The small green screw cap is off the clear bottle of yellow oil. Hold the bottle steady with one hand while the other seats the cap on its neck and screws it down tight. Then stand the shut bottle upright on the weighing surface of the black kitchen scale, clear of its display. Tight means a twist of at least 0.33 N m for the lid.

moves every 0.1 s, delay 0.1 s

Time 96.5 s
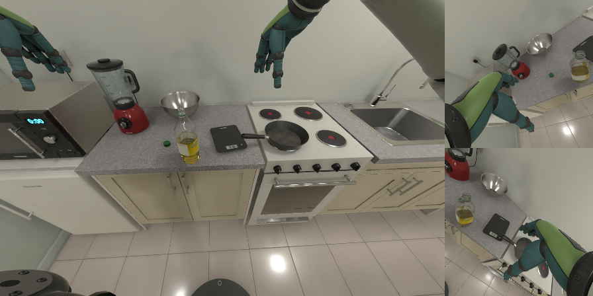C543 R530528352500600500481500598096t515488623i521606624m504606625r487607622l472604602e598524289 L406524338500600499519499402096t515512623i521394624m504394625r487393622l472396602e368515251

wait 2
Li501500500r500511501l500502501
Li502500500m501500500r500542494l502524507
Li502500500m502500500r502563467l506554496
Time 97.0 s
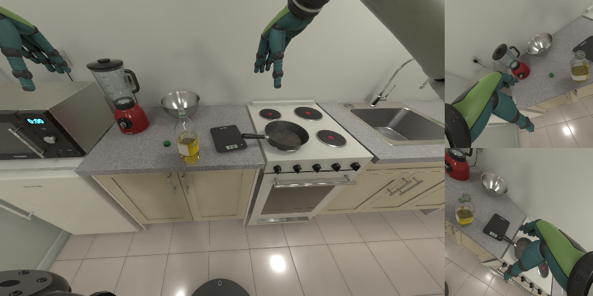C543 R530528352500600500481500598096t515488623i521606624m504606625r487607622l472604602e598524289 L406524338500600499519499402096t515512623i521394624m504394625r487396622l472396603e368516251

Lr503551448l507561468
Ll505539455
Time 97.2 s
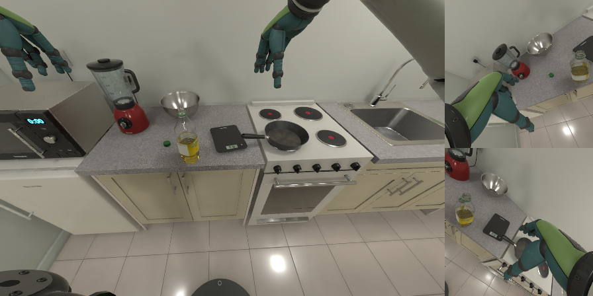C543 R530528352500600500481500598096t515488623i521606624m504606625r487607622l472604602e598524289 L406524338500600499519499402096t515512623i523395624m505394625r488437613l474423609e368516251

Ll501511465
Ll500500486
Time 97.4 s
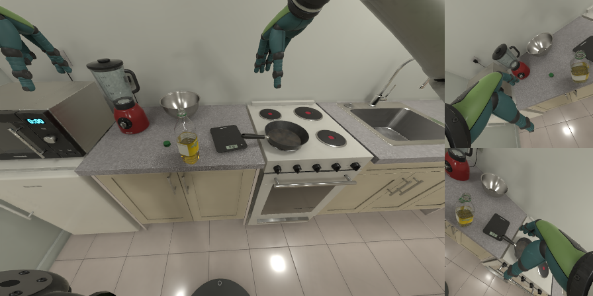C543 R530528352500600500481500598096t515488623i521606624m504606625r487607622l472604602e598524289 L406524338500600499519499402096t515512623i523394624m506394625r490460575l479462577e368516251

Li501502501r500499495l500499493
R498504501500501502500 L500506500500501500500t500494501i500509501m500506500
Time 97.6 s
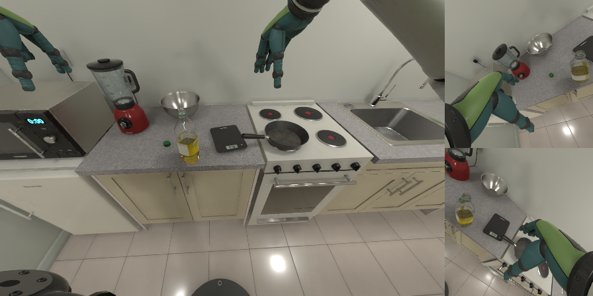C543 R530528352500600500481500598096t515488623i521606624m504606625r487607622l472604602e598524289 L406524338500600499519500402096t515512623i523394624m506394625r490461571l478462563e368516251

R495510503501502506500 L500517501500503500500t500489501i500514501m500512500
R491518505501503510500 L500529503500505500500t500489501i500512500m500512500
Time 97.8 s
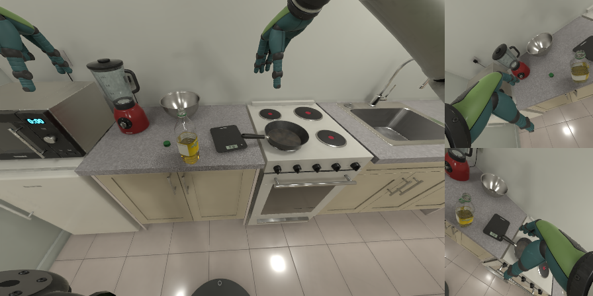C543 R529529352499600500481500598096t515488623i521606624m504606625r487607622l472604602e598524290 L406525338500600500518500402096t515511623i524398625m506395625r490460567l478461560e368516252

R487525506502504514500 L500539503500507500500t500488500i500510500m500512500
R486527506502504515500 L500542504500507500500t500488500i500504500m500511500e488551515
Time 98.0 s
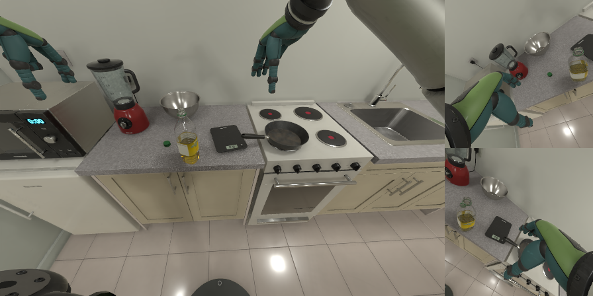C543 R527532353492600501484498599096t515488623i521606624m504606625r487607622l472604602e600528290 L406531338500600500514500401081t515502624i523408626m506404625r490460566l478461559e365523253

R487526506502504515500 L502541506500507500500t500495500i500504500m500505500e493532503
R488525506502504514500 L503538507500507500500i500499500e497506487
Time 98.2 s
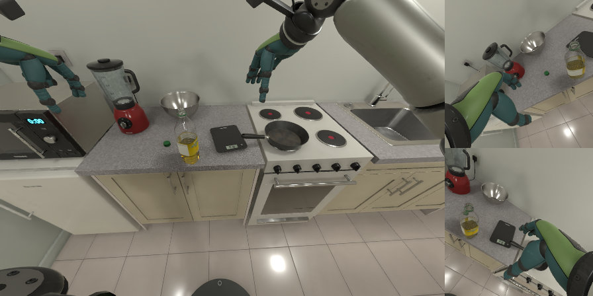C543 R524538354480598503487494599096t515488623i521606624m504606625r487607622l472604602e602535291 L406541339500600500509500400069t515495624i523412626m506411625r490460566l478461559e363535256

R486527506502504515500 L503541510500507500500t500490500i500505500m500504500r500500499e499497484
R484530508502504516500 L503546514500508500500t500498500i500502500m500502500r500500499
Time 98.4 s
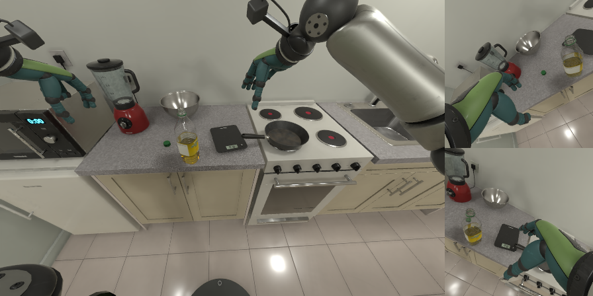C543 R520544356470595505491492599096t515488623i521606624m504606625r487607622l472604602e604541291 L407549341500600500503500400066t515494624i523413626m506413625r490460566l478461559e362537254

R484532509502505517500 L505547518500509500500t500492500i500504500m500505500
R484532507502505518500 L506545521500509500500t500503500i501500500m501500500r500500501
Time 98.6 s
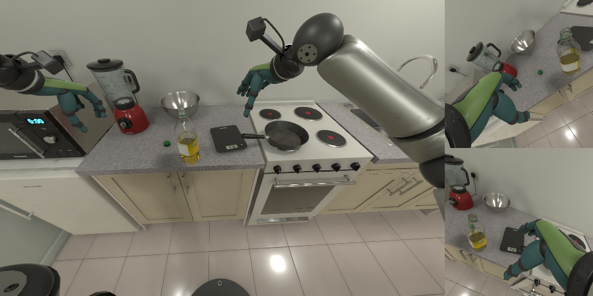C543 R516550358459591508495489599096t515488623i521606624m504606625r487607622l472604602e605549291 L408559344500600500497500400058t515488624i523416626m506416625r490460566l478461559e362536252

R484532507502505518500 L506543525500508500500
R484534508502505517500 L507542527500508500500i500499500
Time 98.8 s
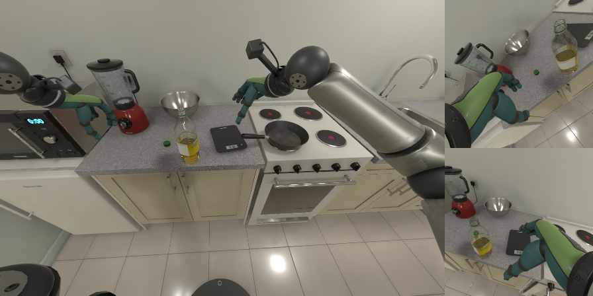C543 R512557359447584511501488599096t515488623i521606624m504606625r487607622l472604602e606557290 L409569349500600500490500401056t515487625i524416626m506417625r490460566l478461559e362538254

R483533507503505517500e498539493 L509538530501508500500
R482533507503505518500 L510537533501508500500
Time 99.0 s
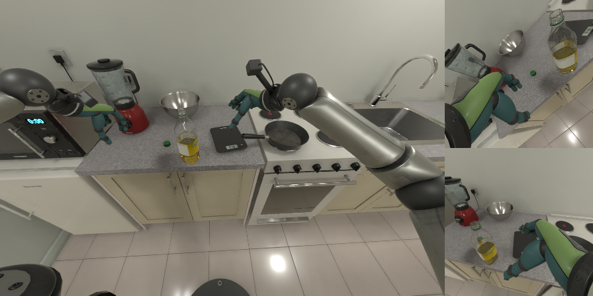C543 R509564361437576514506487599096t515488623i521606624m504606625r487607622l472604602e606566289 L411578354500600499484499401060t515490624i524416626m507416625r490460566l478461559e362542259

R483533508502505518500 L510535535500507500500
R483534507502505517500 L510531536500506500500
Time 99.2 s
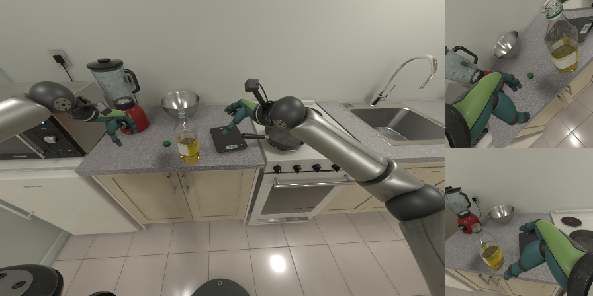C543 R504571363428566519512486598096t515488623i521606624m504606625r487607622l472604602e605575287 L413587362500600500477500403060t515491624i524416626m507416625r490460567l478461559e363549266

R483534507502505517500 L511530538501506500500
R483534508502505518500 L511529540501507500500
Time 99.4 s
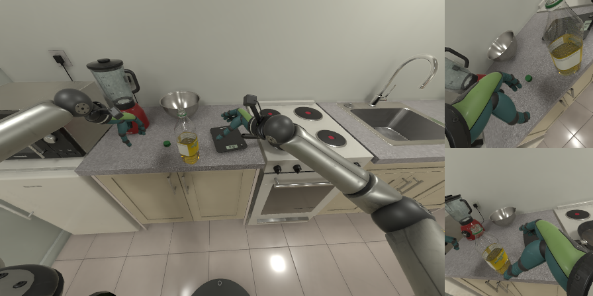C543 R500578365420556522517486598096t515488623i521606624m504606625r487607622l472604602e601586285 L416594370500600499473499404060t515491624i524416626m507416625r490460567l478461559e366558274

R483533508502505517500 L511528540500507500500
R482531507502505515500 L511528539500506501500
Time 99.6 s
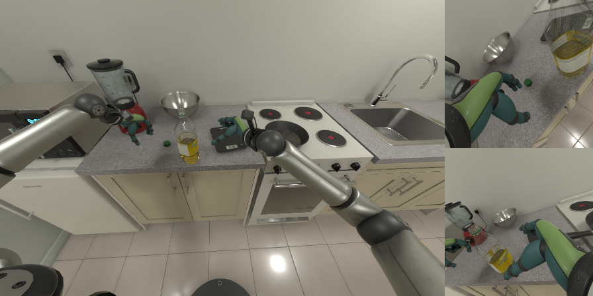C543 R496584366414545526523488597096t515488623i521606624m504606625r487607622l472604602e596597281 L418600379501600500468500405060t515491624i524416626m507416625r490460567l478461559e370566282

R480527507502504511500e469533487 L510527536501505501500
R479524507501502507500 L509524534501505500500
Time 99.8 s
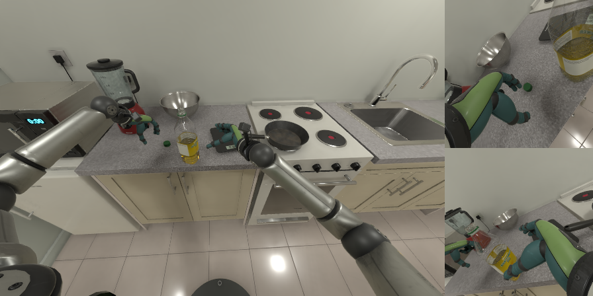C543 R492591368411534529527489596096t515488623i521606624m504606625r487607622l472604602e590607277 L421607387500600499463499407060t515491624i524416626m507416625r490460567l478461559e376573290

R483516506 L508520529501505500500
R488510505500501501500 L507517524501504500500
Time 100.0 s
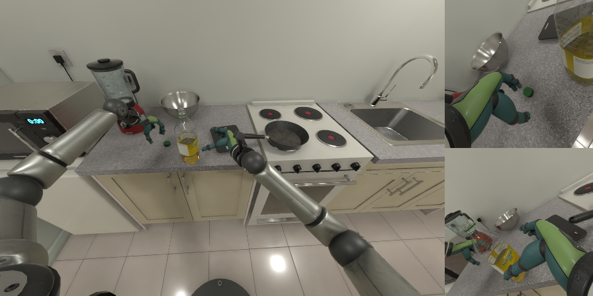C543 R487596370409528531529490595096t515488623i521606624m504606625r487607622l472604602e583612276 L423612395500600499459499409060t515491624i524416626m507416625r490460567l478461559e382577296

R493505503 L504512518501503500500
R497503501 L503509512
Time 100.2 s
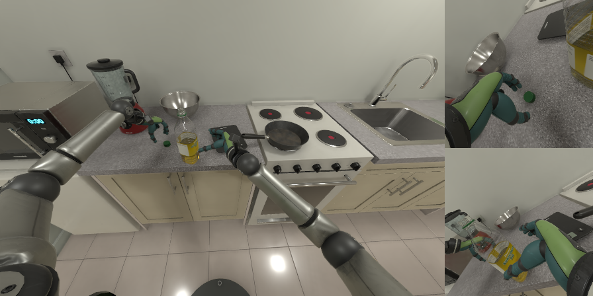C543 R484598371409528532530490595096t515488623i521606624m504606625r487607622l472604602e580613276 L425616400500600499456500410060t515491624i524416626m507416625r490460567l478461559e387580300

L502504506
R500500500 L501502503
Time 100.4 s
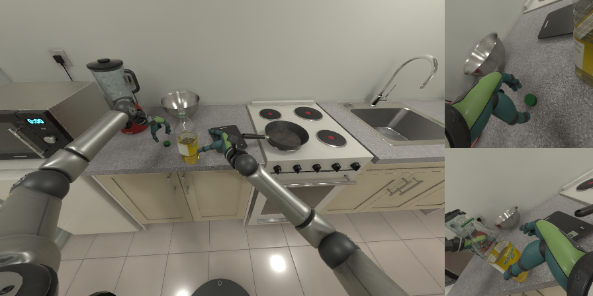C543 R483599371409528532530490595096t515488623i521606624m504606625r487607622l472604602e579614275 L425618403500600500455500411060t515491624i524416626m507416625r490460567l478461559e389581302

hold
hold
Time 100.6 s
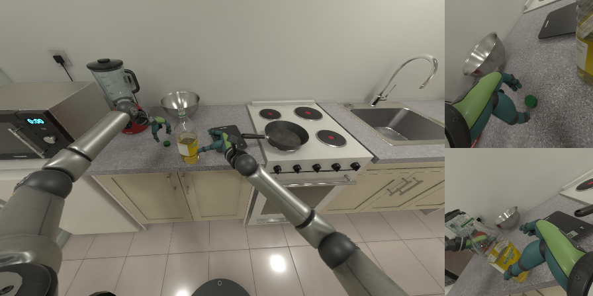C543 R483599371409528532530490595096t515488623i521606624m504606625r487607622l472604602e579614275 L426619404500600500455500411060t515491624i524416626m507416625r490460567l478461559e390581303

hold
R493500502 L501508500500501500500t500495500i500504500m500505500
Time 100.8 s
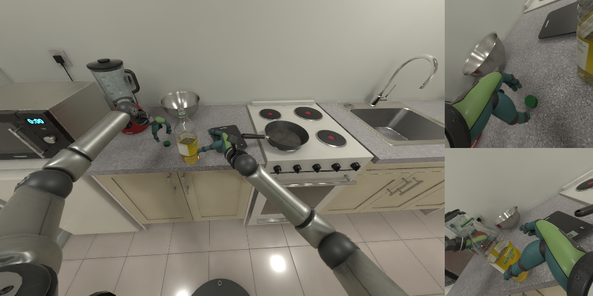C543 R483599371409528532530490595096t515488623i521606624m504606625r487607622l472604602e579614275 L426619404500600500455500411060t515491624i524416626m507416625r490460567l478461559e390581303

R486500504 L503517500
R480500506 L503521500t500495500i500504500e502504500
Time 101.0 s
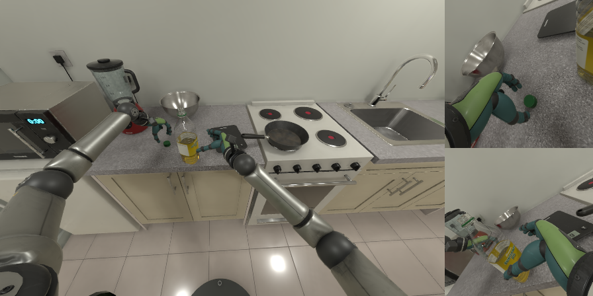C543 R481599372409528532530490595096t515488623i521606624m504606625r487607622l472604602e577614276 L426621404500600500454500411056t515489625i524417626m507418625r490460567l478461559e390581303

R478500507 L502521501t500495500m500502500r500500499
R477500508 L500517501t501486498i500507499m499507498r500500497l501499498
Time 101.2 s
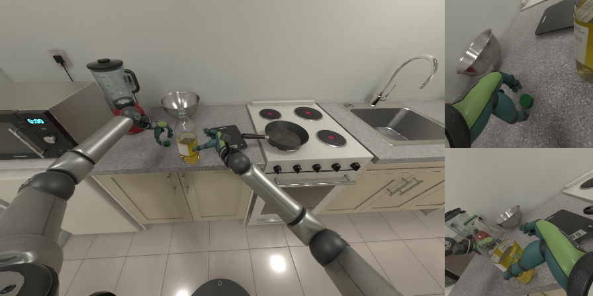C543 R477599373409528532530490595096t515488623i521606624m504606625r487607622l472604602e573614277 L427626404500600500454500411051t515486625i524420626m507420625r490460567l478461559e391583303

R479500508e481495508 L500513500t500498500i500502500m500502500r500500499l501500500
R482500507e488492510 L500507500t500504500m500499500r500500501l500500501
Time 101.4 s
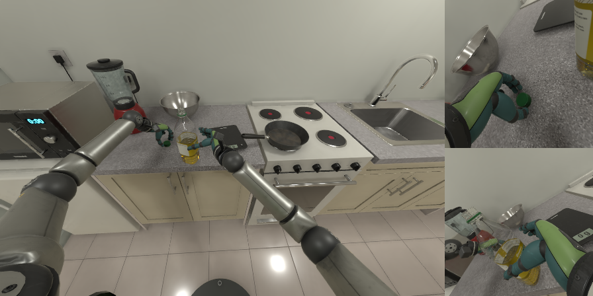C543 R472599375409528532530490595096t515488623i521606624m504606625r487607622l472604602e568613279 L427629404500600500454500411040t516479624i524423625m506424624r490460565l479461558e391584302

R484500506e491491510
R487500504e493492508 Li500499500
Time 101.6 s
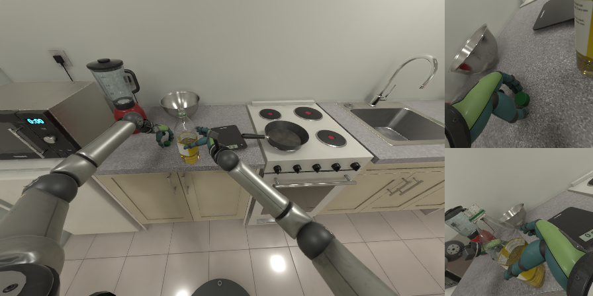C543 R468599377409528532530490595096t515488623i521606624m504606625r487607622l472604602e565612281 L427631404500600500454500411046t515483624i524422626m506422625r490460566l479461559e391585302

R490499503e495494506
R495500502 L500500500
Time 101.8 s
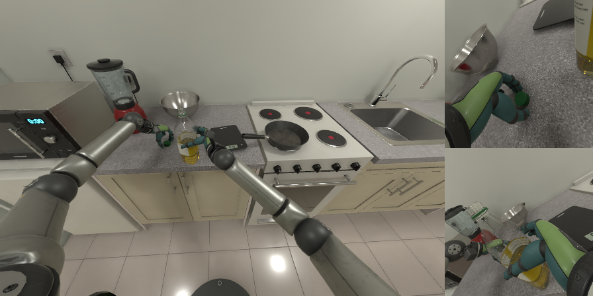C543 R465599377409528532530490595096t515488623i521606624m504606625r487607622l472604602e564610283 L427631404500600500454500411049t515485624i524422626m506421625r490460566l478461560e392585302

hold
hold
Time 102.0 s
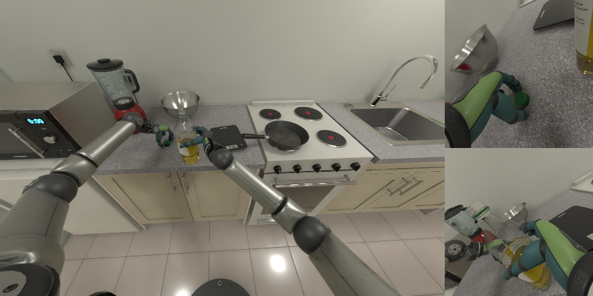C543 R464599378409528532530490595096t515488623i521606624m504606625r487607622l472604602e563609284 L427631404500600500454500411049t515485624i524422626m506421625r490460566l478461560e392585302

R500500500
Rt500502501i500498501m500497500r500497500l500498501 Lt500497500i500503500m500502500
Rt500505501i500495501m500495500r500495500l500497502 Lt500494500i500505500m500505500
Rt500504501m500495500r500495500 Li500505500
Rt500506501i500494500m500495500r500495500 Lt500496500i500505500m500505500
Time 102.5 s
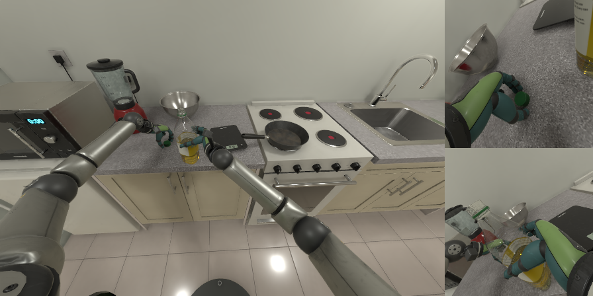C543 R464599378409528532530490595096t515490624i521603625m504604625r488604622l472603603e563609284 L427631404500600500454500411044t515483624i524424626m506423625r490460566l478461560e392585302

Rt500506500i500495500m500495500r500495500l500497502 Lt500496500i500506500m500504500
Ri500495500m500495500r500495500l500496502 Li500506500m500504500
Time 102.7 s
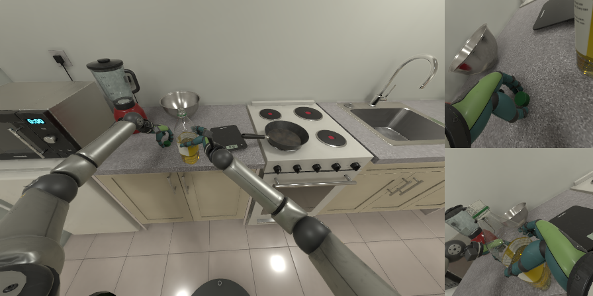C543 R464599378409528532530490595092t515493624i521599625m504601625r488601622l472601604e563609284 L427631404500600500454500411038t515480624i524427626m506427625r490460566l478461560e392585302

Rt500504500i500495500m500495500r500495500 Lt500496500i500506500m500504500
Rt499500500i500495500m500495500r500495500l500498501 Lt500501500i500501500m500504500
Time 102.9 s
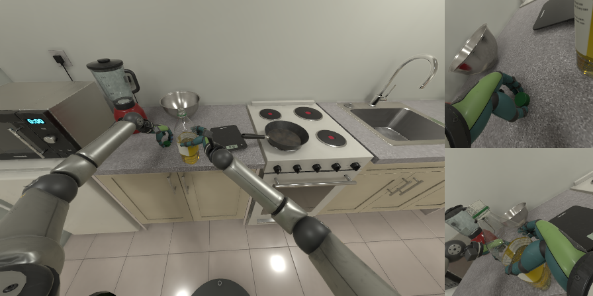C543 R464599378409528532530490595084t515497624i521596625m504597625r488597622l472599605e563609284 L427631404500600500454500411034t515478624i524431626m506429625r490460566l478461560e392585302

Ri500495500m500495500r500495500l500498501 Lm500504500
Ri500495500m500495500r500495500 Lm500505500
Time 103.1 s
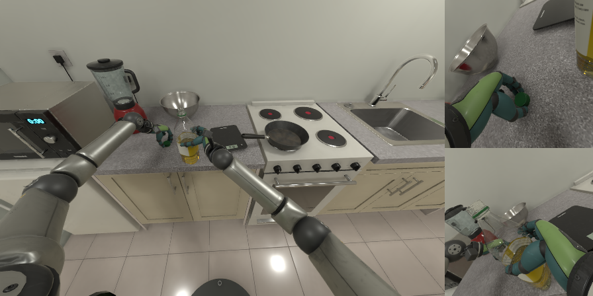C543 R464599378409528532530490595081t515497624i521592625m504594625r488594622l472598606e563609284 L427631404500600500454500411032t515479625i524432626m506431625r490460566l478461560e392585302

Rt500501500i500495500m500495500r500495500l501497501 Lt500495499i500504499m500501500
Ri500499500m500495500r500495500l501496502 Lt501487498i499507499m500503499r500500497l501500498
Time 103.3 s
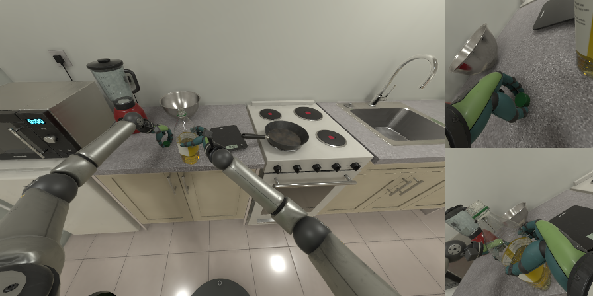C543 R464599378409528532530490595079t515497624i521590625m504591625r488591622l472596606e563609284 L427631404500600500454500411033t515480625i524432626m506433625r490460566l478461560e392585302

Rm500495500r500495500 Lt501483497i499508498m500504498
Rm500499500r500495500l500496502 Lm500505498r500500497l501499497
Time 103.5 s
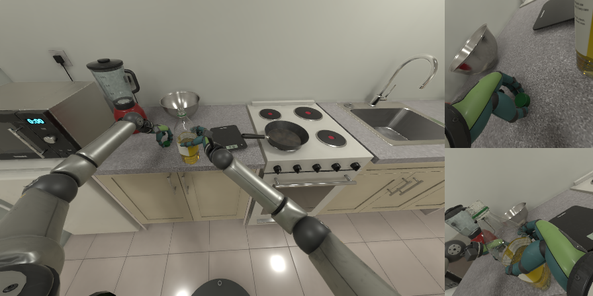C543 R464599378409528532530490595077t515497624i521590625m504588625r488588622l473594607e563609284 L427631404500600500454500411031t515479624i524433626m506433625r490460566l479461559e392585302

Rt500509501i500494500m500499500l500492501 Lt501485497i499509498m499507498r500500497l501500497
Rt501517501i500490500m500497499r500498500l500493501 Lr500500497
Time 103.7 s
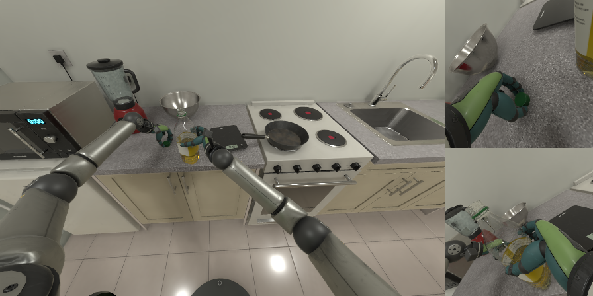C543 R464599378409528532530490595077t515497624i521590625m504588625r488585622l473592608e563609284 L427631404500600500454500411030t515477624i524433626m507433625r490460564l479461557e392585302

Rt501523501i500488500m500494499r500497500 L500498500r500500497l500500498
R500499500 L500489499r500500497l500500498
